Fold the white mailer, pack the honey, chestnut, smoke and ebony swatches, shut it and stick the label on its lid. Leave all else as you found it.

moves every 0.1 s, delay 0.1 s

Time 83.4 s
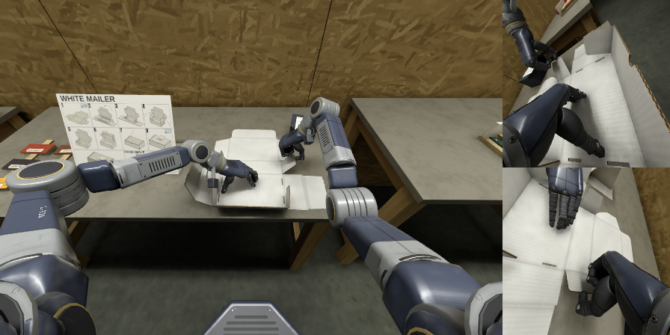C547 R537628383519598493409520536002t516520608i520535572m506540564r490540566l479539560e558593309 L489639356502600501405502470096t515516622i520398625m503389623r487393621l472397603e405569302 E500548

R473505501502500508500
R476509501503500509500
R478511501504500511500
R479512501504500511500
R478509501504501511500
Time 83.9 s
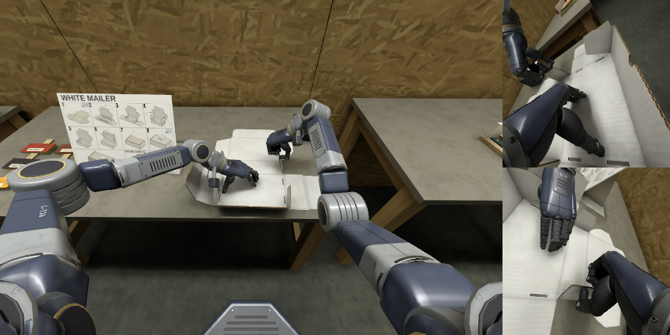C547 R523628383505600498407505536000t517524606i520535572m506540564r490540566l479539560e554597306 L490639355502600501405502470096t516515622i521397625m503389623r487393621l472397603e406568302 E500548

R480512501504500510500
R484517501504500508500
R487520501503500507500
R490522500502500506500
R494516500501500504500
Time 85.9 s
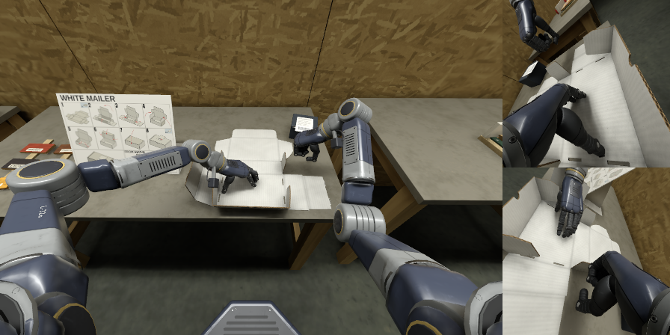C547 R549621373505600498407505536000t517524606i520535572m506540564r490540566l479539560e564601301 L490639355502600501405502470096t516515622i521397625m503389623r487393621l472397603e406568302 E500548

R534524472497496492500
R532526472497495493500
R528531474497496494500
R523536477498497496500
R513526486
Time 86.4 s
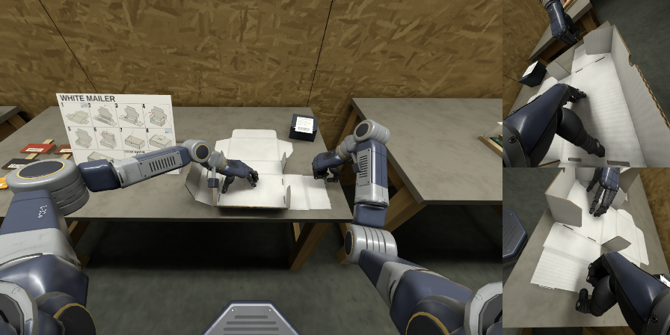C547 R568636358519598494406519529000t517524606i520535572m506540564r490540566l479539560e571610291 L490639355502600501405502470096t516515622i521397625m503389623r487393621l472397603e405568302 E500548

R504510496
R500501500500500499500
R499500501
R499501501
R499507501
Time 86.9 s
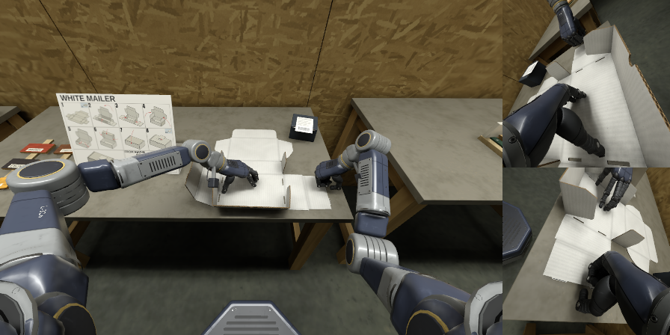C547 R570640356520598494406521528000t517524606i520535572m506540564r490540566l479539560e571613287 L490639355502600501405502470096t516515622i521397625m503389623r487393621l472397603e406568302 E500548

R497513501
R492511500
R487503501
R487492501
R489481501
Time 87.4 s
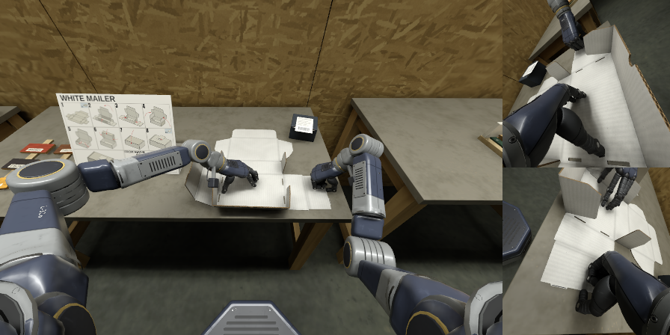C547 R567643356520598494406521528001t516522608i520535572m506540564r490540566l479539560e570615286 L489639355502600501405502470096t516516622i521397625m503389623r487393621l472397603e405568302 E500548

R486476501
R482477501
R478480501
R474484501
R470489502500500503500
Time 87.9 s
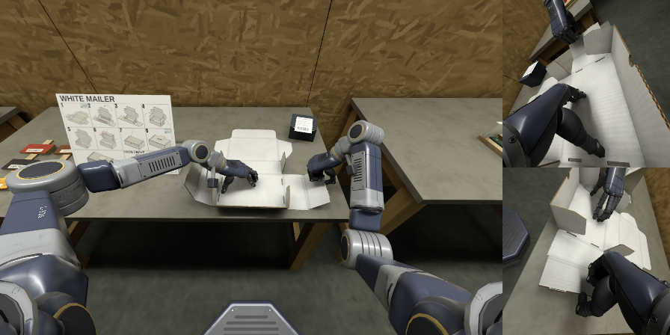C547 R560631356520598495406521528005t515518610i520535572m506540564r490540566l479539560e568612290 L489639356502600501405502470096t515516622i521397625m503389623r487393621l472397603e405569302 E500548

R468495502500500505500
R468502501501499508500
R472507502502500511500 L496517498
R495508501502500509500 L496518498
R522506500501500505500
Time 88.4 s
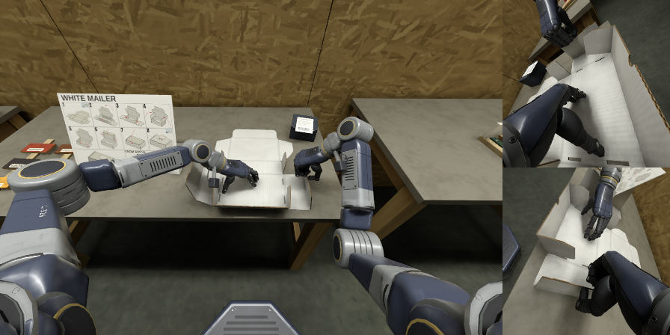C547 R547627356509600497404509528000t517524605i520535572m506540564r490540566l479539560e564612291 L490639356502600501405502470096t515515622i521397625m503388623r487393621l472397603e406568303 E500548

R535503500501501505500 L496517497
R537505499502500507500
R534499498503498510500
R530490496504496514500
R526482495504494516500e520490503
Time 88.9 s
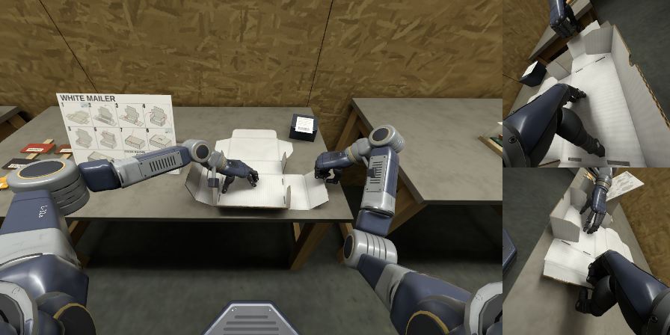C547 R564628356494600502404493526000t517524606i520535572m506540564r490540566l479539560e571613288 L490639355502600501405502470096t516515622i521397625m504388623r487393621l472397603e406568302 E500548

R522476494503492516500e530486500
R519475493503491516500e540484495
R519476492503492515500e542482492
R513484495501495510500e528487494
R504494499500498504500e511494498
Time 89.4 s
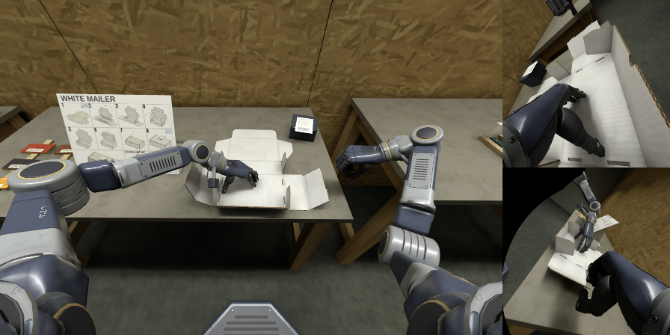C547 R575615352465593505407464512000t517524606i520535572m506540564r490540566l479539560e588605287 L489639355502600501405502470096t516516622i521397625m503389623r487393621l472397603e405569302 E500548

hold
hold
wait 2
Ri500499502
Rt501496507i500500520m500499509
Rt500485516i502521546m499506535
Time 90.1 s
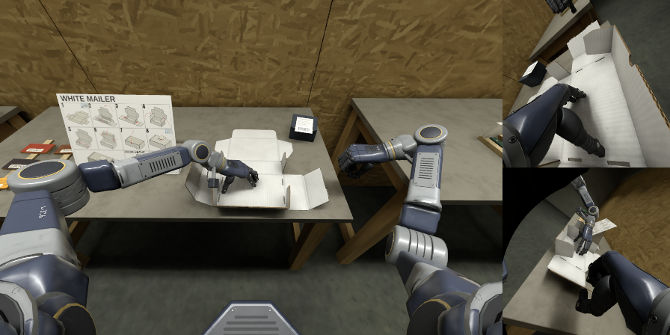C547 R575614352463593504408463511000t517524607i520534574m506540564r490540566l479539560e591604287 L489639355502600501405502470096t516516622i521397625m503389623r487393621l472397603e405569302 E500548

Rt500476517i503550550m500531555
Rt499472510i504567529m501565549
Rt499478501i502547506m502559525
Rt498488499i501522497m500536505
Ri500508497m500513499
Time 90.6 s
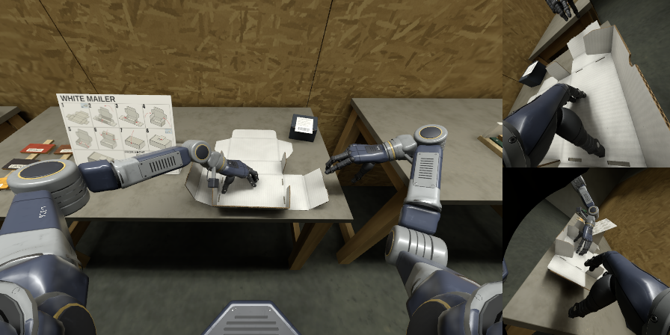C547 R575614352463593504408463511094t517491624i524600626m506599626r490540566l479539560e591604287 L489639355502600501405502470096t516516622i521397625m503389623r487393621l472397603e405569302 E500548

hold
Ri500503499
R499501501t500506501i500491501m500493500
R498503501500500501500t500511501i500484501m500488500
R497505500t500515501m500488500e502502496
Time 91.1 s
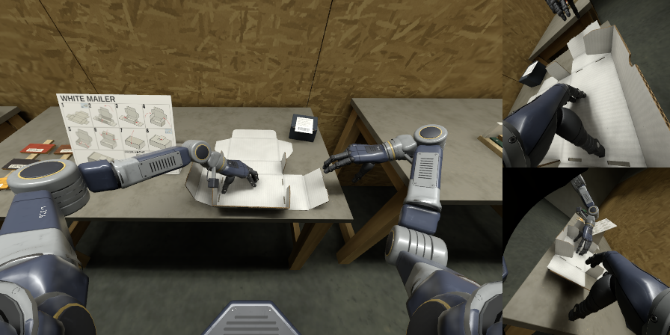C547 R575615352463593504408462511094t515492624i524599625m506602625r490540566l479539560e591604287 L489639355502600501405502470096t516516622i521397625m503389623r487393621l472397603e405569302 E500548

R497505500500500501500t500513500i500489500m500488500e504502495
R497505501500500501500t500512500i500487500m500488500e503501495
R497505501500500502500t500513500i500487500m500488500e503501496
R497505500t500513500i500488500m500488500e502502496
R496505500500500501500t500511500i500488500m500488500e502502496
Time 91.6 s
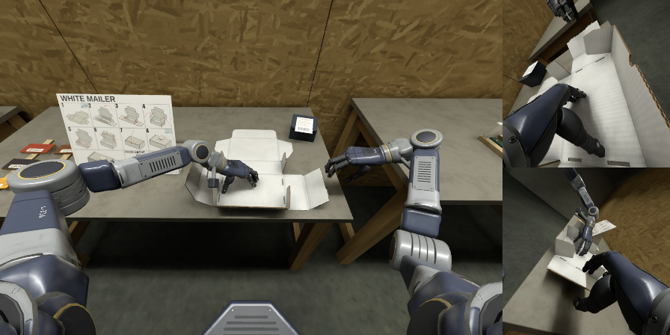C547 R573617352460592504409460510052t515513624i524578625m506582625r490540566l479539560e592604285 L489639355502600501405502470096t516516622i521397625m503389623r487393621l472397603e405568302 E500548

R496504501501500501500t500509500i500495500m500488500e502501496
R497504501501500501500t500508500i500495500m500495500e502501496
R497505501500500502500t500503500m500495500e503501497
R497505501t500503500m500497500e503500497
R497504501500500501500t500503499i500498499m500496499r500500499l500500499e501501497
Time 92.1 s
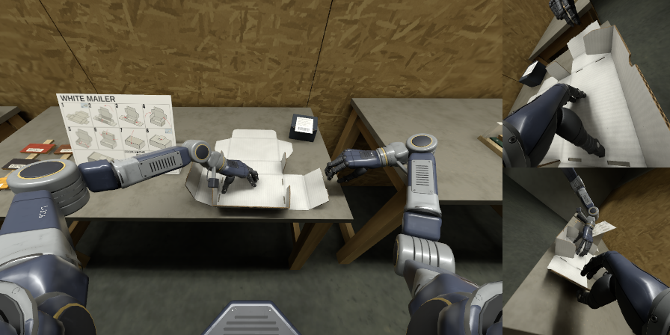C547 R572620352458590505410457510029t515524625i524568625m506569625r490540566l479539560e594605283 L489639355502600501405502470096t516516622i521397625m503389623r487393621l472397603e405568302 E500548

R497505501500500501500t500501500i500499500m500499500l499500500e499502498
R497505501500500501500t500501500l499500500e499502498
R496505501500500502500i500501500l500500501
R497505500l501500500
R497505500500500501500
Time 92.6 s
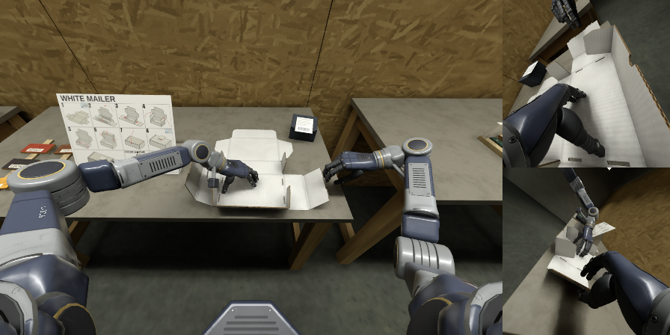C547 R570622352455589505411455510026t515526624i524567625m506568625r490540566l478539560e593606282 L489639355502600501405502470096t516516622i521397625m503389623r487393621l472397603e405568302 E500548

R496505501500500501500
R496505501500500501500r500500501
R497504501500500501500
hold
hold
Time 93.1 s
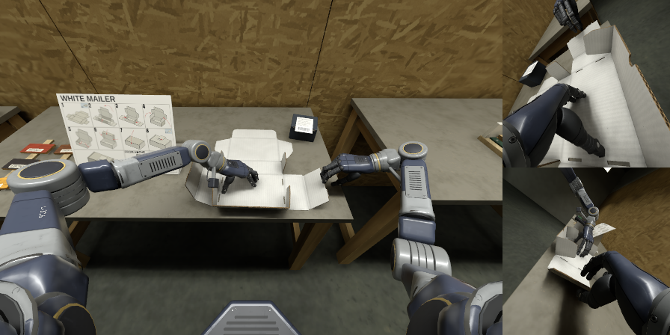C547 R569624352454588505412453510026t515526624i524567625m506568625r490540566l479539560e592607281 L489639355502600501405502470096t516516622i521397625m503389623r487393621l472397603e406568302 E500548

R493507501t500502500i500499500m500497500
R486514501t500505500i500496500m500495500
R484517501m500495500
R486516501t500504500i500496500m500495500
R491510501t500504500i500496500m500495500
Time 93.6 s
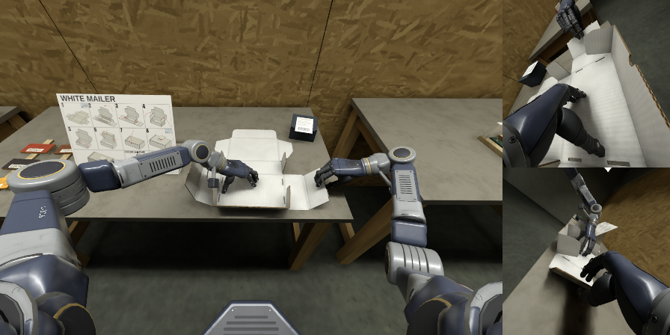C547 R563630352454588505412453510018t516531624i524564625m506563625r490540566l479539560e590609280 L489639355502600501405502470096t516516622i521397625m503389623r487393621l472397603e406568302 E500548

Rt499504500i500496500m500495500
Rt499504500i500496500m500495500
Rt500504500i500496500m500495500
Rt500504500i500496500m500495500
Rt500505500i500496500m500495500
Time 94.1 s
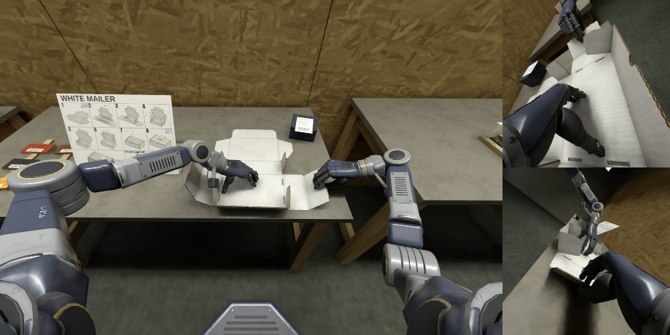C547 R562631352454588505412453510005t515536624i524558625m506555626r490540566l479539560e589610280 L489639355502600501405502470096t516516622i521397625m503389623r487393621l472397603e406568302 E500548

Rt500500499i500496500m500499499
Rt500500499i500496500
Ri500495500
Rt501509498i499498499m500494498r500501499l500500499
Rt502518494i498495497m499491496r500500497l500500497
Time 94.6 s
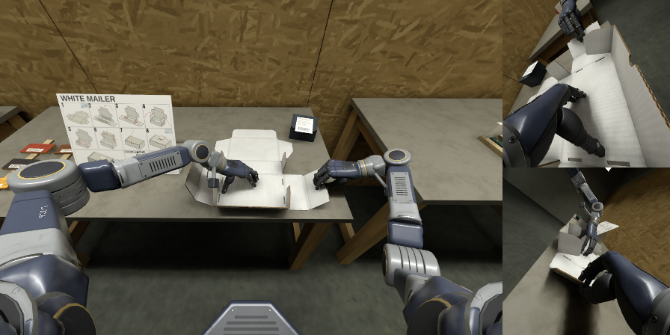C547 R562631352454588505412453510002t515536624i524552626m506554625r490540566l479539560e589610280 L489639355502600501405502470096t516516622i521397625m503389623r487393621l472397603e406568302 E500548

Rt503525490i497492495m499488494l501500497
Rt503523491r500500497
Rr500500497l501501497
Rt502521492r500500497
R498496500500500498500m499487494r500500497l500500498
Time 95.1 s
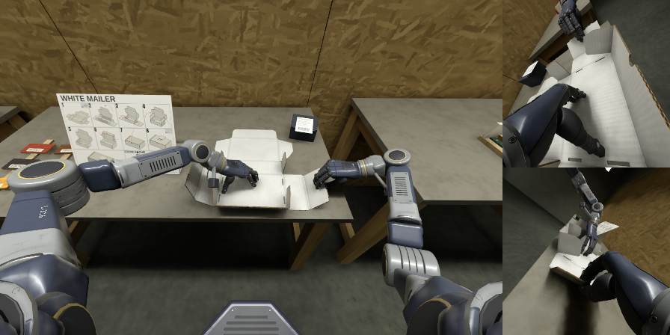C547 R562631352453588505412453510000t515540624i523553624m507553625r490540562l479540555e589611280 L490639355502600501405502470096t516516622i521397625m503389623r487393621l472397603e406568302 E500548

R494484501499500494500r500500497l500500498
R489475501499500490500
R483473501498500488500
R479474501498500487500t502521491i499493497m496487493r500501498l500501498
R477476501498500486500
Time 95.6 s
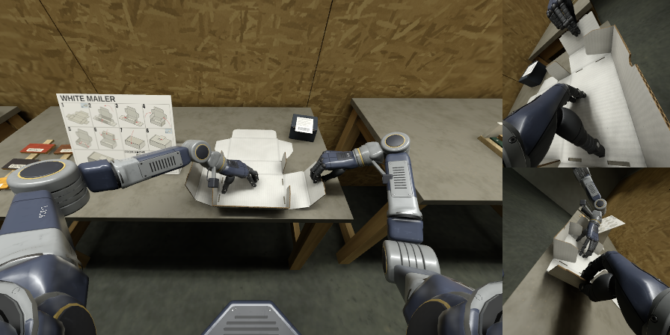C547 R556621352468595503406468511000t515540624i523552624m509553626r490540559l479540553e589609282 L490639355502600501405502470096t516516622i521397625m503389623r487393621l472397603e406568302 E500548

R476478502498500485500
R474481502498500484500m496486492r499501499l500501499
R472485502498500484500e498484519
R472489502498500483500
R473491502498500483500r500502499
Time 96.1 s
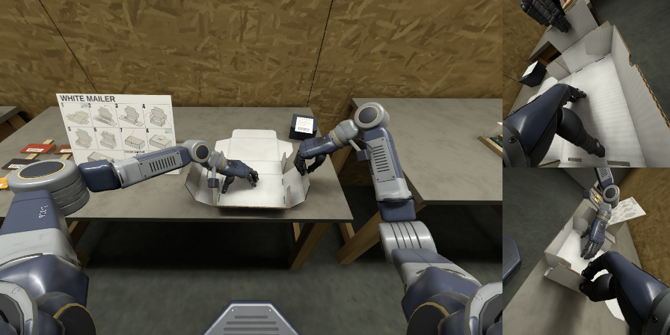C547 R543611353498600500401498511000t515540624i523552624m509553626r490541556l478542551e588602291 L489639355502600501405502470096t516516622i521397625m503389623r487393621l472397603e406568302 E500548

R474493502498501483500
R473496502498501483500
R470498502498500484500m496485491e486477523
R480500501498500489500e495479515
R509501500500500503500e513498495
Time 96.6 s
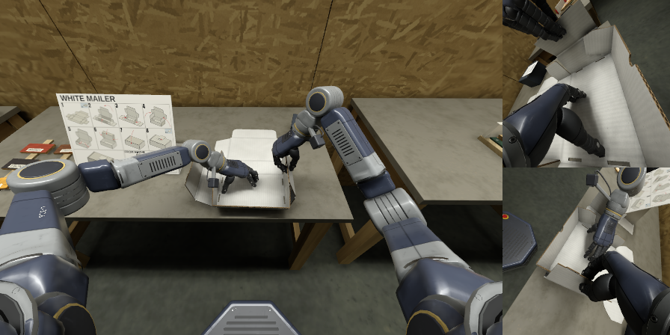C547 R530609353530595497405530511000t515540624i523553624m507553626r490543556l478542551e581591304 L490639355502600501405502470096t516516622i521397625m503389623r487393621l472397603e406568302 E500548

R534503500502500515500
R543508499503500519500
R536511500502500516500t504519492i499494498m500486492
R519507501501500508500
hold
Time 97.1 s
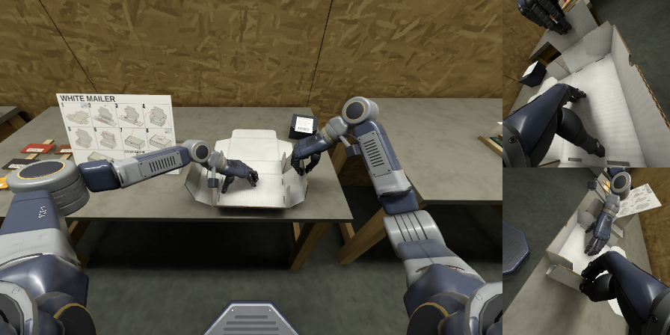C547 R544612353507600499401507511000t514540624i523552624m505553626r490543556l478542551e590597294 L489639356502600501405502470096t516516622i521397625m503389623r487393621l472397603e405568302 E500548

R500500501500501500500
hold
Rm499485491
R500501501t502512496i499497499m500491495
Rt500502499i500499499m499498499
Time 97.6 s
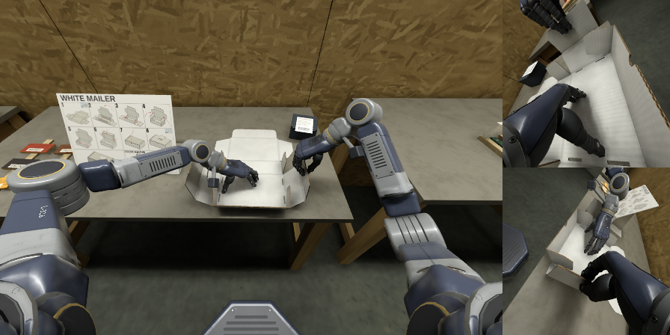C547 R545612353507600499401507512000t515540624i523552624m508553626r490543556l478542551e591598293 L490639355502600501405502470096t516516622i521397625m503389623r487393621l472397603e406568302 E500548

Rt500499500i500501500m498501500
Rt500498500i500503500m499503500
Rt500497500i500504500m499504500
Rt500495500i500507501m499508500r500499501l500499501
Rt500489500i500511501m500511500r500499502l501497503
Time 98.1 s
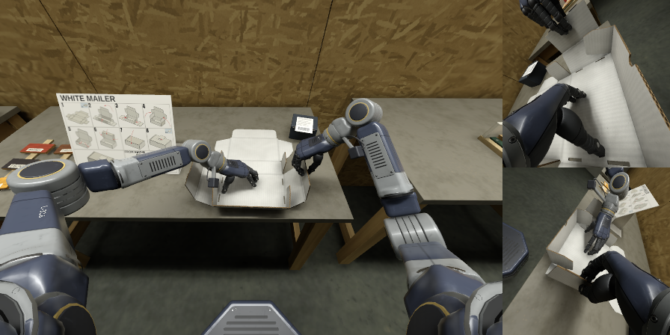C547 R545612353507600499401507512006t515536624i523556624m505557626r490543556l478542551e590598293 L490639355502600501405502470096t516516622i521397625m503389623r487393621l472397603e406568302 E500548

Ri500510501r500498506l500499504
Rr500499504l500499503
Rl500500505
Rr500500502
Rl501500504
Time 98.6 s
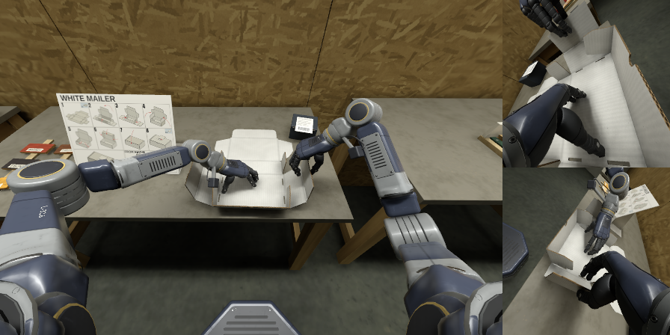C547 R545612353507600499401507512026t515526624i523567626m506567626r490541561l478539556e590598293 L490639355502600501405502470096t516516622i521397625m503389623r487393621l472397603e406568302 E500548

Rr500500502
Rr500500502
R500495501r500500502
R500481501500500501500r500500502
R500472503501499503500
R500474510505499508500r500499501
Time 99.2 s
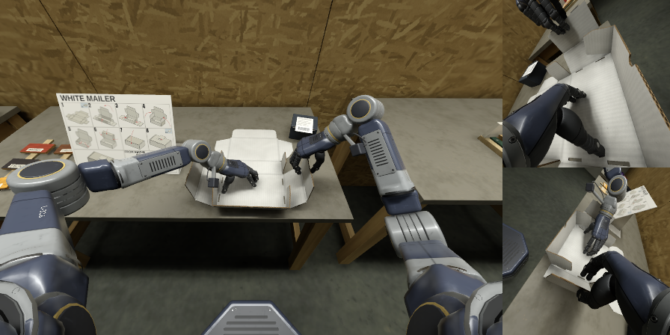C547 R545608353506600499401506512027t515525624i523567626m506567626r490541565l479539559e591596294 L489639355502600501405502470096t516516622i521397625m503389623r487393621l472397603e406568302 E500548

R500482516508499512500t500501500
R499491519509498513500r500500501
R497501523509498512500
R492510529509499507500
R488518533507499500500
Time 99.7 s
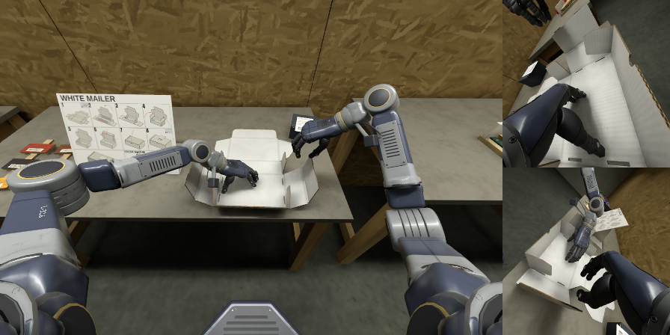C547 R543600362486598513402485508026t515526624i523567626m506567626r490540566l479539559e590595296 L489639355502600501405502470096t516516622i521397625m503389623r487393621l472397603e406568302 E500548

R484526535504499491500e488487516
R481531535502500484500
R480532534501500482500
R484527528501500485500
R492514515501501491500
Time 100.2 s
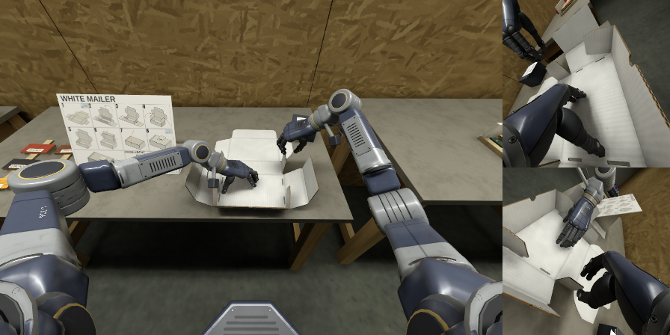C547 R535615381502598519400501506026t515526624i523567626m506567626r490540566l479539559e581589305 L490639355502600501405502470096t516516622i521397625m503389623r487393621l472397603e406569302 E500548

R498504504
hold
L497516497
R500504501t500505500i500494500m501494499
R500512501499500501500
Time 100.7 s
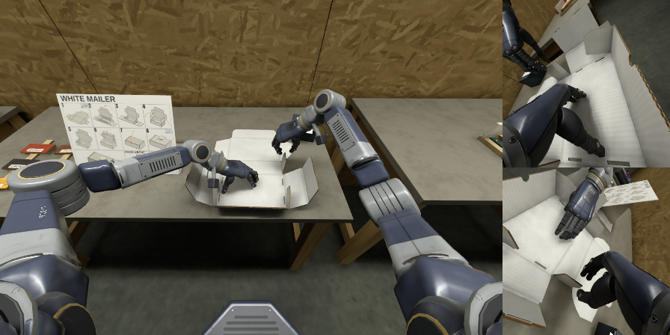C547 R533618384510597520401509506026t515526624i523567626m506567626r490540566l479539559e577587307 L489639355502600501405502470096t516516622i521397625m503389623r487393621l472397603e406568302 E500548

R500519501498500501500t500505500i500494500m500494500
R500521501497500500500t500504500i500494500m500495500
R500517500t500504500i500494500m500495500
R500509500499500500500t500504500i500494500m500495500
Rt500504500i500493500m500495500
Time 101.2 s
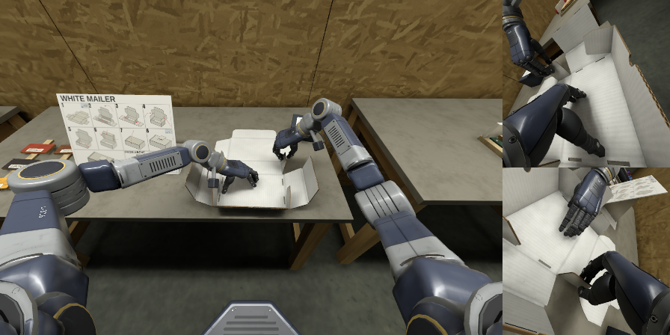C547 R533627384510598517401509506010t515533624i523558626m506558625r490540566l479539559e576589307 L490639355502600501405502470096t516516622i521397625m503389623r487393621l472397603e406568302 E500548

Rt500505500m500495500
Rt500505500i500496499m500495500
Rt500503499i499495498m500499499
Rt501513495i498491497m499495497r500500498l500500499
Rt503522490i497487495m499491494r500500497l500500497
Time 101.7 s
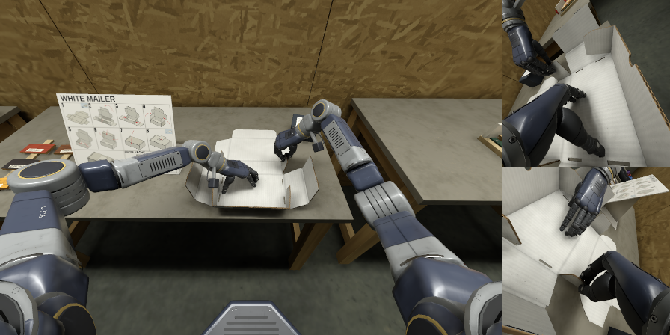C547 R533627384509598517401508506001t515537625i524552626m507553626r490540566l479539559e576589307 L490639355502600501405502470096t516516622i521397625m503389623r487393621l472397603e406568302 E500548

Rt503525489i496486494m499490494
Rt503525489i495485493m499489494r500500497l501500497
Ri495485494m499490495r500500497
Rl501501498
Rr500500497l500500498
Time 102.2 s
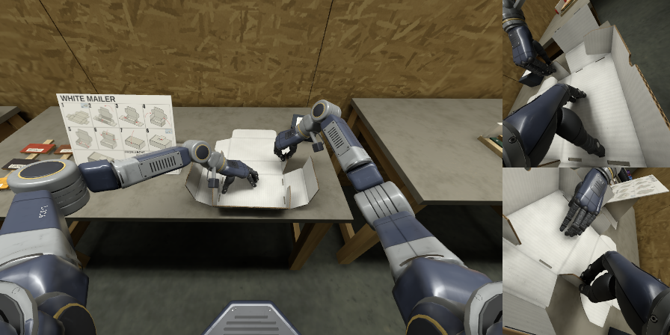C547 R533627384509598517401508506000t515538624i524551626m507551624r490540562l479539556e576589307 L490639355502600501405502470096t516515622i521397625m503389623r487393621l472397603e406568302 E500548

hold
R500499496m498492496r500500497l500500498
R499493487500500498500
R498490479501499496500
R497491475503499496500r499501499l500501499
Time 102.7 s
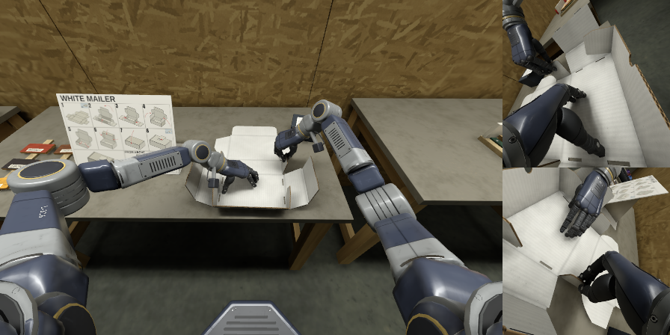C547 R533626382510598517401509507000t515537624i527550625m506550624r491540558l479540553e577591305 L490639355502600501405502470096t516516622i521397625m504389623r487393621l472397603e406568302 E500548

R497494473504499496500e514514484 L496516497
R497497471505499496500e514515482
R496502470506498496500i492486494m500494497r500501499l500501499
R495507471506498496500t505527488
R496512472505498496500
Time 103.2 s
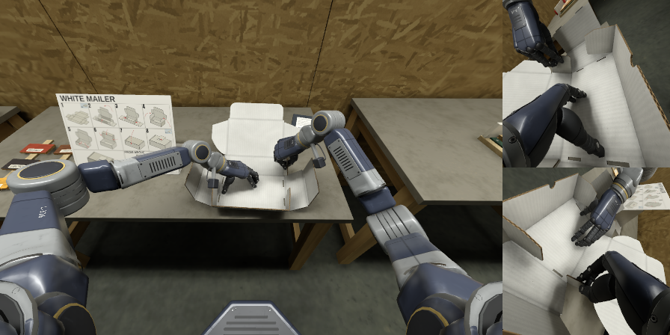C547 R532623369517594529401516507000t514537624i527549625m505549623r490541557l478541552e584600295 L490639355502600501404502471096t515515622i522397625m505388623r487393621l472397603e405569302 E500548

R497517474504498497500t506528488i492486493m500496498r500502499
R497517480502499498500
R498511489
Rt507528487i496485493
hold
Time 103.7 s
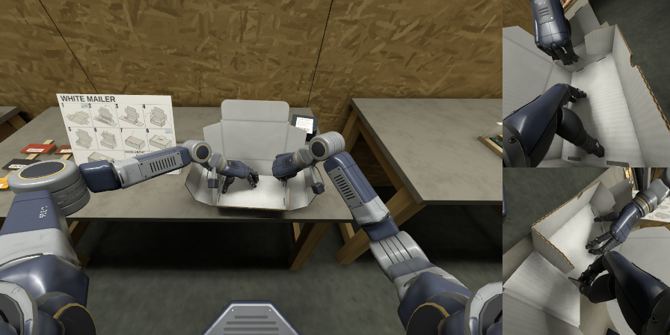C547 R531629359520591537402519507000t513537624i523550626m506550623r490543556l478542551e585609286 L490639355502600501404502471096t515515622i522397625m505388623r487393621l472397603e406569302 E500548

hold
Rt508527488i502486495
L499495500499500501500l500498499
L498482500499500502500t500497501i499495498m499502501r500496498l500495497
R499502499500500500500 L499468499t498509496i500486494m500493496r500492495l500491494e497477502
